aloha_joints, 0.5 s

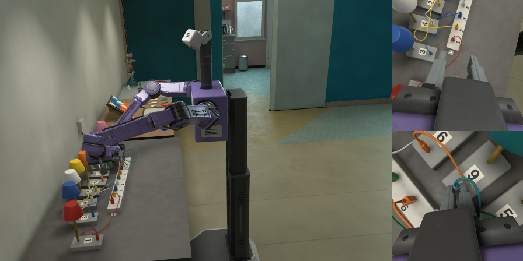R joints 98 7 38 64 -12 -25 -45, 640 -6 878, 27 50 -82, 88 -47 0, 11. L joints 136 58 19 60 18 -106 -67, 527 468 1116, 6 -64 -77, -99 -16 5, 40. Torso joints 815. Base. Camera 172 1787 1757, -3 -93 -36, -100 5 -4
[2.372, 1.010, 0.336, 1.047, 0.309, -1.852, -1.176, 0.42, 1.709, 0.125, 0.662, 1.116, -0.205, -0.442, -0.793, 0.11, 0.815, 0.000, 0.000, 0.000]

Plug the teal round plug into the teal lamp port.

[2.353, 1.000, 0.344, 1.031, 0.321, -1.858, -1.178, 0.42, 1.636, 0.112, 0.677, 1.044, -0.207, -0.449, -0.822, 0.00, 0.815, 0.000, 0.000, 0.000]
